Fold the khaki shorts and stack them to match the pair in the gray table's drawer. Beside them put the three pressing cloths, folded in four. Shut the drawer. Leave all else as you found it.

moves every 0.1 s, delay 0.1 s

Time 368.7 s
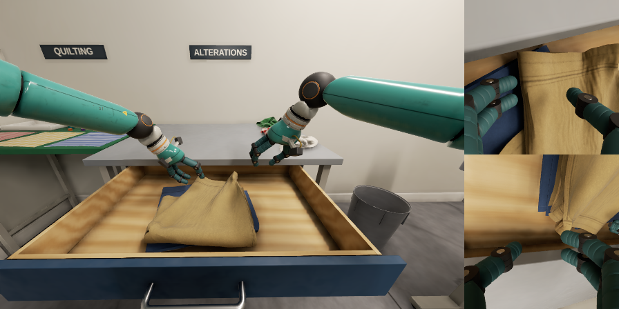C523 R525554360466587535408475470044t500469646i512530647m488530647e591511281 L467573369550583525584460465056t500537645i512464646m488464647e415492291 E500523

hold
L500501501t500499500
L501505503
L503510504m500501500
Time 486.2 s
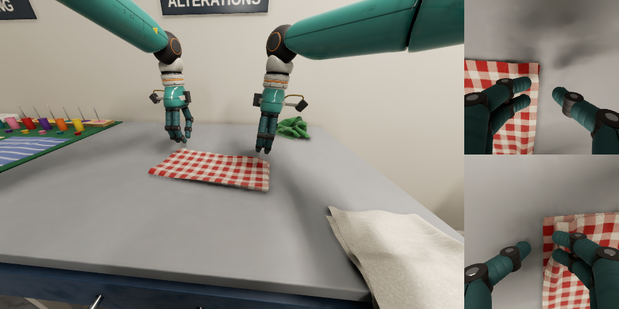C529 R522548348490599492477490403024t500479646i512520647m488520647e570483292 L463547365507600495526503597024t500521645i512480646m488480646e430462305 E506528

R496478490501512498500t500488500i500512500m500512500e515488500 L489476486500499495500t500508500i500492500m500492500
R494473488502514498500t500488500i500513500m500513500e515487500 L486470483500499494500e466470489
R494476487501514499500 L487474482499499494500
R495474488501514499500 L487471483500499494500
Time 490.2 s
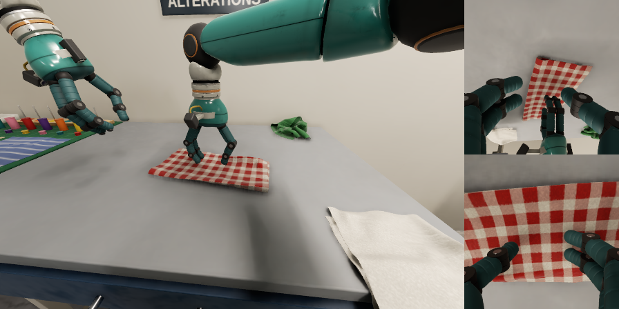C529 R487555337500600500403500525052t500465646i512533647m488534647e544487290 L438524331540592506506491599044t500531645i512471646m488470647e377442268 E506528

R500508502
R500504501
R500503500i500501500
hold
Rt500504500i500498500m500498500
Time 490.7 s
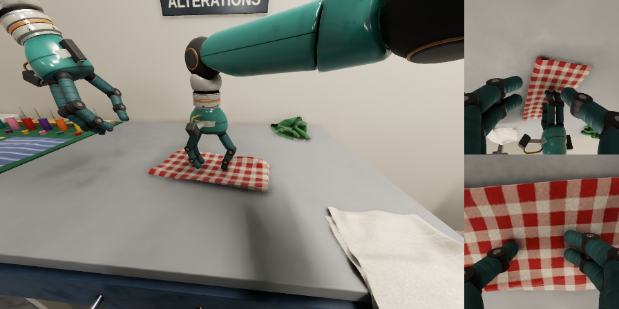C529 R487556338500600500403500524052t500464646i512533647m488533647e543488290 L438524331540592506506491599044t500531645i512471646m488470647e377442268 E506528

Rt500505499i500497499m500497499
Rt500509498i500493499m500494499
Rt500512497i500491498m500491498
R500503500i500491499m500491499 L500500500
Rt500508498i500492499m500492499
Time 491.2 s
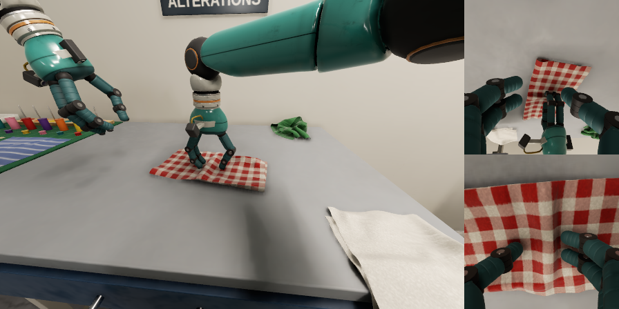C529 R487556338500600500403500525036t500474644i512526645m488527645e543488290 L438524331540592506506491599044t500531645i512471646m488470647e377442268 E506528

Rt500505500m500494500
Rt500504500i500495500m500495500
Rt500504500i500496500m500496500
Rt500504500i500495500m500495500
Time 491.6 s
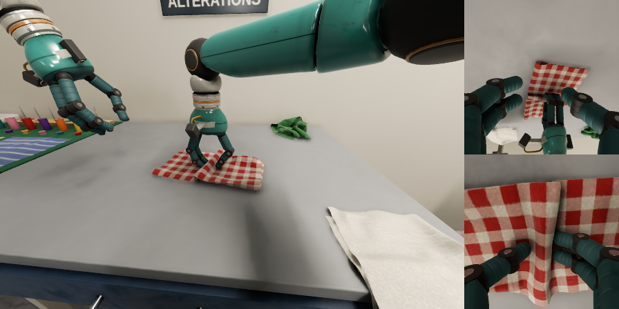C529 R486556338500600501403499525023t500480643i512520644m488520645e543488290 L438524331540592506506491599044t500531645i512471646m488470647e377442268 E506528

Rt500505500i500495500m500495500
R501501499t500505500i500495500m500495500
Rt500505499i500496500m500495500
Rt500504499i500496499
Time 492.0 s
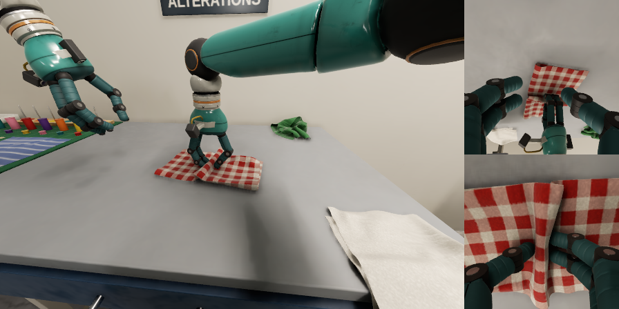C529 R487556338500600501403500525012t500486643i512515644m488515645e543488290 L438524331540592506506491599044t500531645i512471646m488470647e377442268 E506528

Rt500504500i500496500m500496500
Rt500503500i500496500m500496500
Rt500503500i500496500
Rt500504499i500496499m500496499
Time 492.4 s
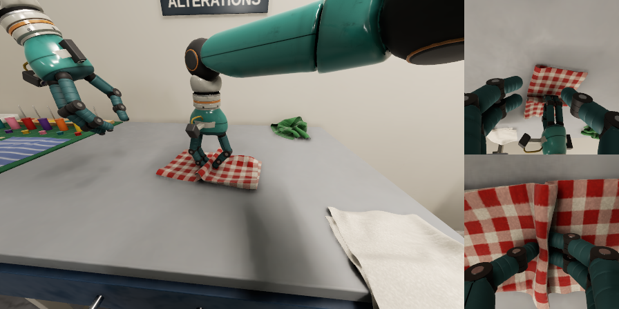C529 R487556338500600500403500525004t500490642i512511644m488511644e543488290 L438524331540592506506491599044t500531645i512471646m488470647e377442268 E506528

Rt500504499i500496499m500496499
Rt500504499
Ri500496499m500496499
hold
Rt500504498
hold
Ri500496499
Rm500496499
hold
Rt500505499
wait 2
R500499500i500496499m500496499
R500496500t500505498m500495499
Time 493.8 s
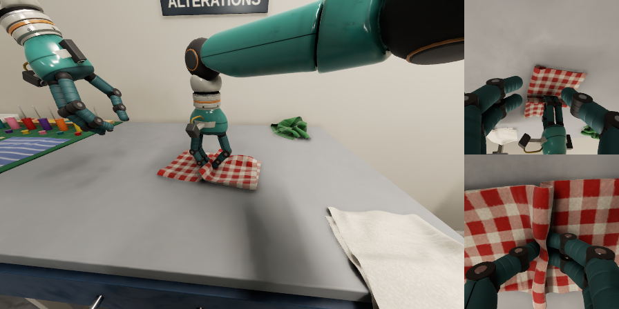C529 R487556338500600500403500525001t500491643i512509645m488509645e543488290 L438524331540592506506491599044t500531645i512471646m488470647e377442268 E506528

R500493500i500495499
R500490499t500506498
R501484498e506490505
R501478497i500495498m500495498
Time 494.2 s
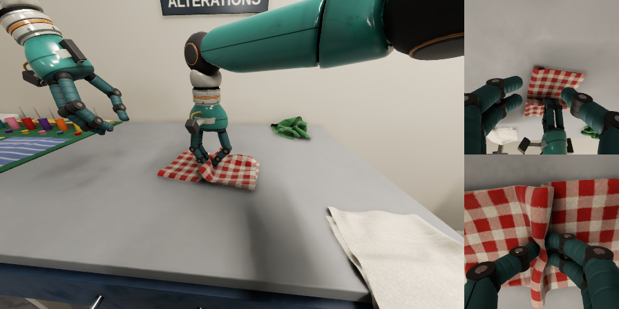C529 R487553337500600500403500525000t500491644i512508645m488508645e545486291 L438524331540592506506491599044t500531645i512471646m488470647e377442268 E506528

R501475497t500507497
R501474496m500494498
R502474495
R504474494
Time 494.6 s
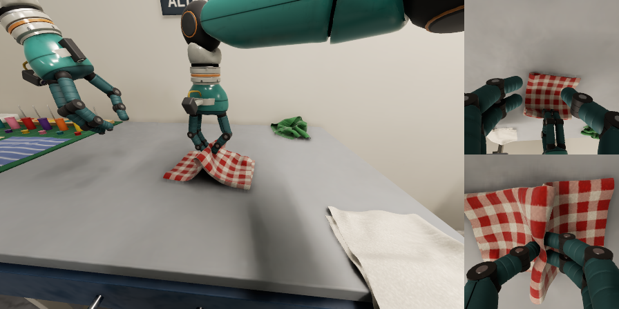C529 R487541336500600500403500525000t500491644i512508645m488508645e549480292 L438523331540592506506491599044t500531645i512471646m488470647e377442268 E506528

R507471490500498500500
R510468485500497500500
R512467482499497500500e521484503
R513466481499497499500
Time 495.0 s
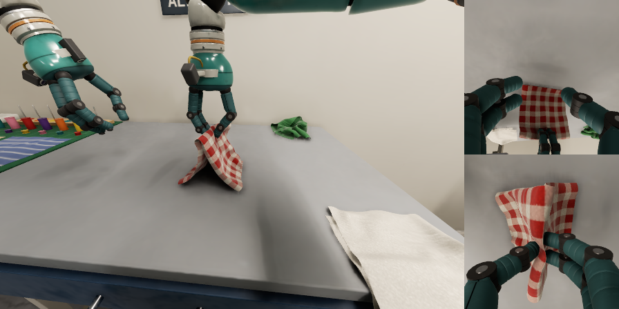C529 R491528330500600501402500522000t500491644i512508645m488508645e557475294 L438524331540592506506491599044t500531645i512471646m488470647e377442268 E506528

R514466482500497499500
R513469483499497500500
R508480490
hold
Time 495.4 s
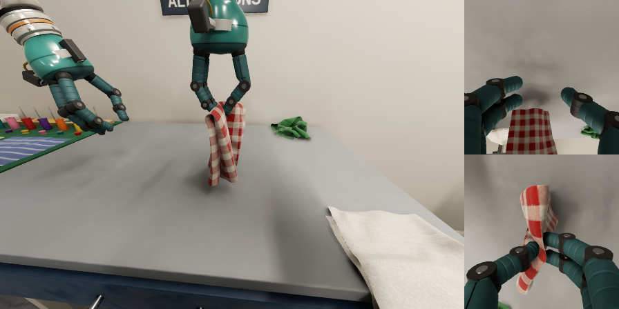C529 R497514323500600500402500517000t500491644i512508645m488508645e564469294 L438524331540592506506491599044t500531645i512471646m488470647e377442268 E506528

R499500500
hold
hold
hold
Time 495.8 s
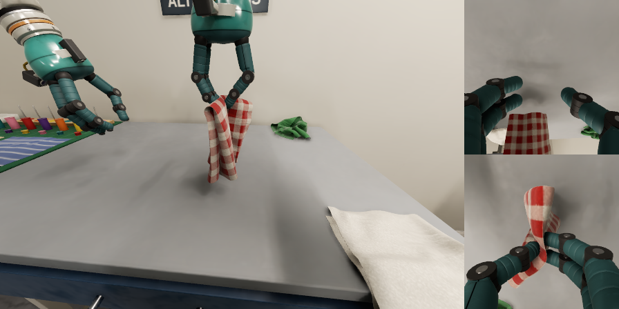C529 R497514323500600500402500517000t500491644i512508645m488508645e564469294 L438524331540592506506491599044t500531645i512471646m488470647e377442268 E506528

hold
E498501
E482506
E455514
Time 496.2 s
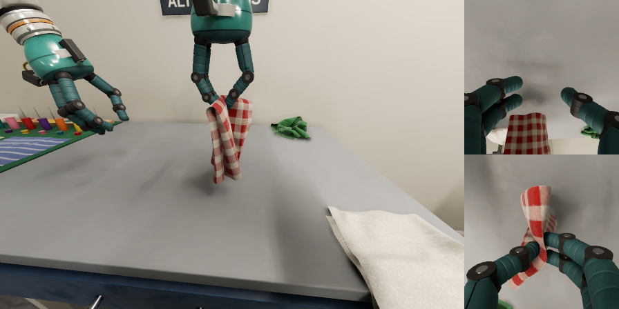C529 R496514323500600500401500517000t500491644i512508645m488508645e563469295 L437524331539592507505491599044t500531645i512471646m488470647e377442267 E505529

E431520
E425522
E443516
hold
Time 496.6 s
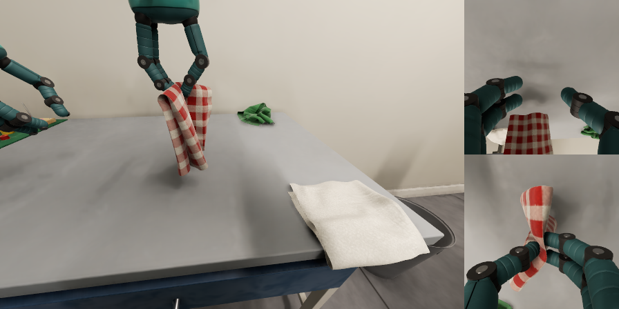C534 R471512319500600500400500490000t500491644i512508645m488508645e543468309 L412522310536592517479491597044t500531645i512471646m488470647e371440234 E490533

hold
hold
hold
hold
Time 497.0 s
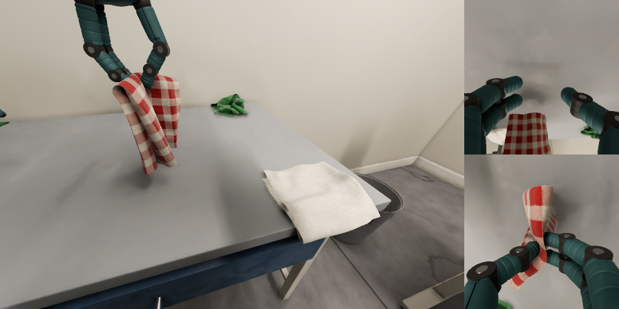C535 R464512316500600500401500483000t500491644i512508645m488508645e537467312 L406521304535592519472491595044t500531645i512471646m488470647e371440224 E486534

hold
hold
hold
hold
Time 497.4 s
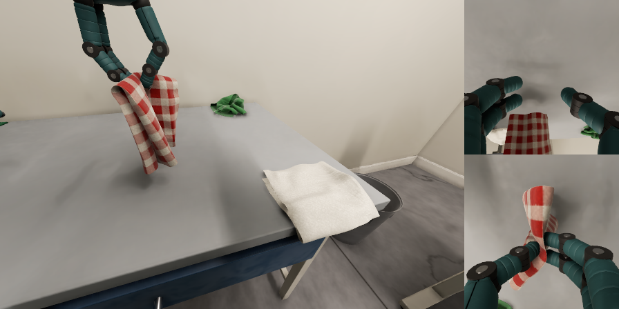C535 R464512316500600500402500483000t500491644i512508645m488508645e537467312 L406521304535592519471491595044t500531645i512471646m488470647e371440224 E486534

hold
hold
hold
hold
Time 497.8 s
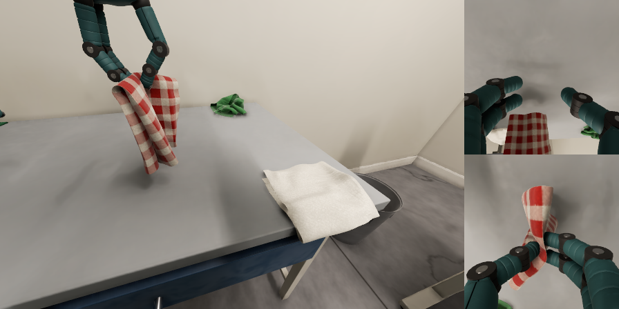C535 R464512316500600500401500483000t500491644i512508645m488508645e537467312 L406521304535592519471491595044t500531645i512471646m488470647e371440224 E486534

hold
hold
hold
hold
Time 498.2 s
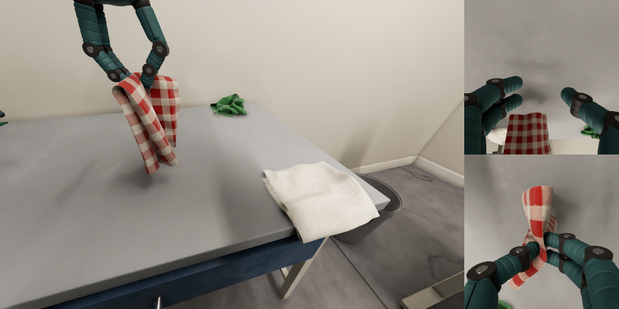C535 R464512316500600500401500483000t500491644i512508645m488508645e537467312 L406521304535592519471491595044t500531645i512471646m488470647e371440224 E486534

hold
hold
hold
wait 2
R517500495498499507500
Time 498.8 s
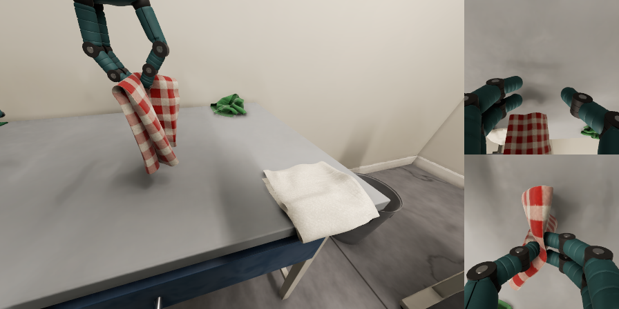C535 R464512316500600500401500483000t500491644i512508645m488508645e537467312 L406521304535592519471491595044t500531645i512471646m488470647e371440224 E486534

R535500490496497514500
R544500488495497516500
R543500487495497515500
R540500487495497515500
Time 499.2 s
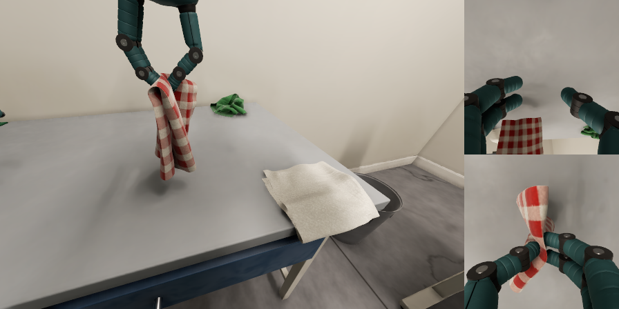C535 R480512311478597493405478479000t500491644i512508645m488508646e564476314 L406521304535592519471491595044t500531645i512471646m488470647e371440224 E486534

R540501487495497515500
R540501488495497516500
R540502488495497516500e565512474
R538503489495498515500
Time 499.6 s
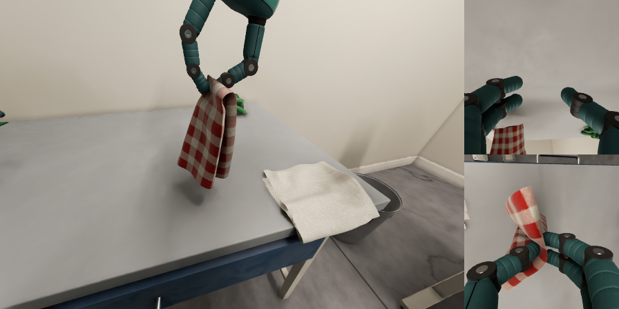C535 R497512305456589485414454478000t500491644i512508645m488508646e593483306 L406521304535592519471491595044t500531645i512471646m488470647e371440224 E486534

R535505490496500516500
R533506491497501516500
R534506491497501516500
R534507491497500516500
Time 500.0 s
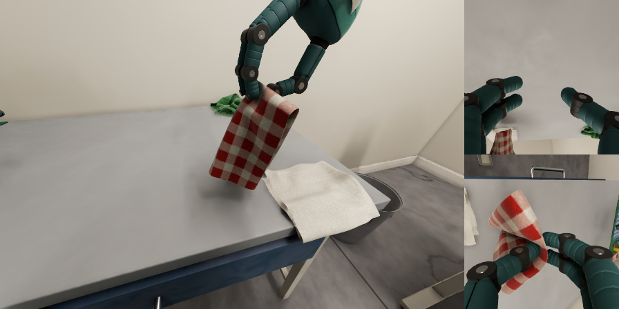C535 R512513301436575481428434481000t500491644i512508645m488508646e618485288 L406521304535592519471491595044t500531645i512471646m488470647e371440224 E486534

R533508491497500516500
R531508492497501515500
R530508493496501515500
R525509495497500513500
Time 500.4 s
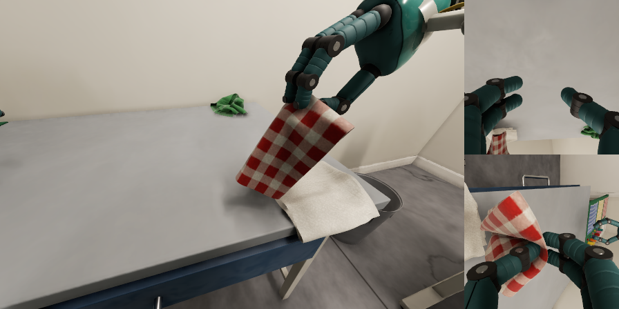C535 R525516298420557479445418486000t500491644i512508645m488508646e633487266 L406521304535592519471491595044t500531645i512471646m488470647e371440224 E486534

R520510497497500511500
R517510499497500510500
R515509499498500509500
R509506499499500505500
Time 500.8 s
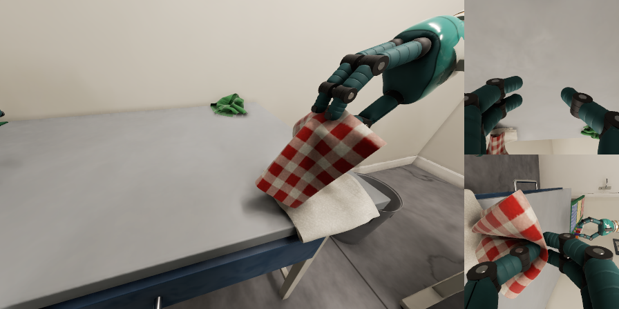C535 R533519297412542478459409489000t500491644i512508645m488508646e634496255 L406521304535592519471491595044t500531645i512471646m488470647e371440224 E486534

R503502500
hold
hold
hold
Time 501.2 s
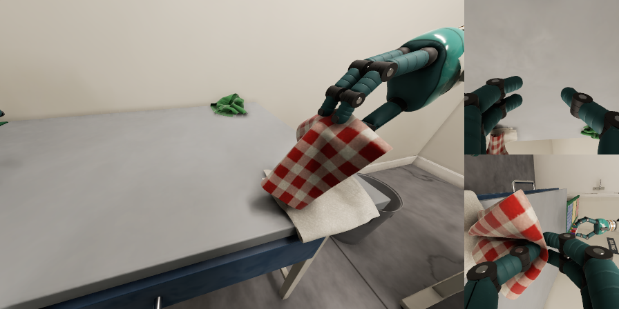C535 R534519297412541478460409489000t500491644i512508645m488508646e634497254 L406521304535592519471491595044t500531645i512471646m488470647e371440224 E486534

hold
hold
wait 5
R493499499501499494500
R487498498502498487500
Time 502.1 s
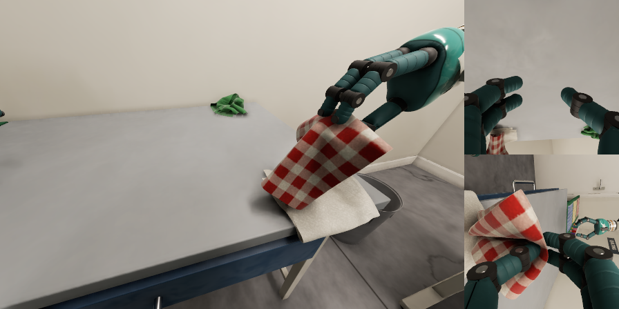C535 R533519297413544477457410489000t500491644i512508645m488508646e634495256 L406521304535592519471491595044t500531645i512471646m488470647e371440224 E486534

R485497498503499484500
R485498498503499484500
R485498497502499485500
R485497497502499485500
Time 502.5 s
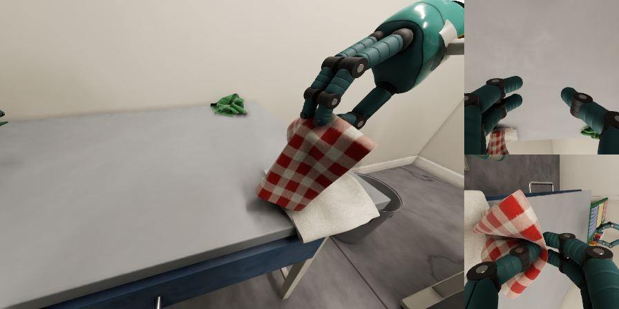C535 R526519295427565478437424484000t500491644i512508645m488508646e632484269 L406521304535592519471491595044t500531645i512471646m488470647e371440224 E486534

R485498498503499484500
R485498498503499484500
R485498497502499484500
R485498497502499484500
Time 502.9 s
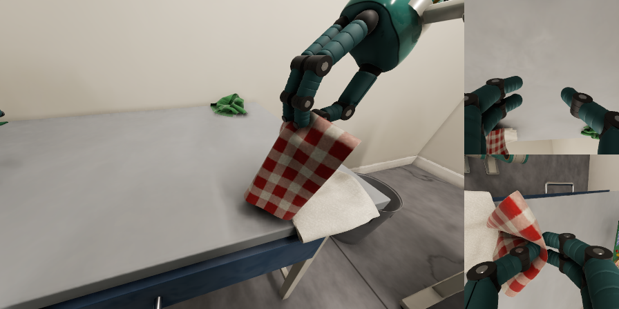C535 R520519294445581480421442480000t500491644i512508645m488508646e623481284 L406521304535592519471491595044t500531645i512471646m488470647e371440224 E486534

R484498498503499485500
R485498498503499486500
R491498498502499491500
hold
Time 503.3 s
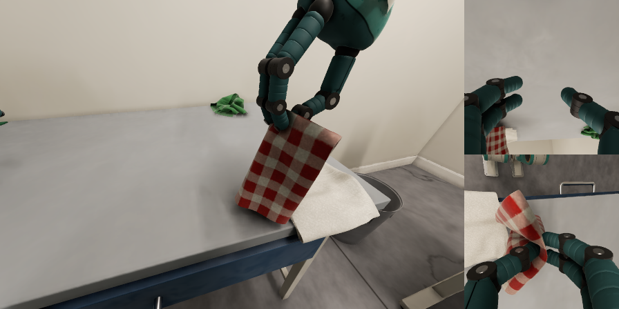C535 R515518294463591482412459477000t500491644i512508645m488508646e610482296 L406521304535592519471491595044t500531645i512471646m488470647e371440224 E486534

hold
hold
hold
hold
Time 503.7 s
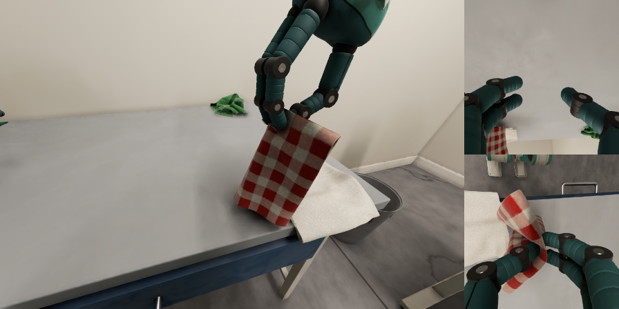C535 R515518294463591482412459477000t500491644i512508645m488508646e610482297 L406521304535592519471491595044t500531645i512471646m488470647e371440224 E486534

hold
hold
hold
hold
